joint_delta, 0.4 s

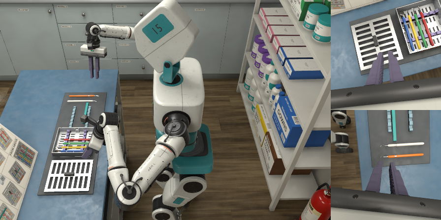R joints 78 63 -59 93 -82 101 -48, 475 -327 136, 5 27 -96, 98 -18 0, 18. L joints 76 58 -60 135 -110 96 64, 436 209 133, 48 -5 -88, -11 -99 0, 13. Torso joints 355. Base. Camera 114 1128 1299, -1 -72 -70, -100 0 2

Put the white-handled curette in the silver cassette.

R565357400366452552105500 L491647563537602453399500 B500500500
